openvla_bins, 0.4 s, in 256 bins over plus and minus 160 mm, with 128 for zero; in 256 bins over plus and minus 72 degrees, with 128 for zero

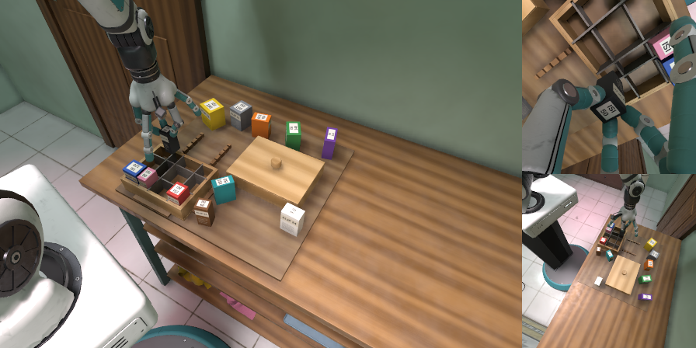R -234 -110 813, 6 66 75, -86 -34 37, 25, tips 0 -20 147, 92 -30 144, 12 17 146, -11 17 147, -89 -29 145. Base. Camera 685, -1 -67 -75

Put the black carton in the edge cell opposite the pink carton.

123 141 143 132 134 120 16 128 128 128 125 129 130 128 128 128 127 127 127 128 128 128 128 128 128
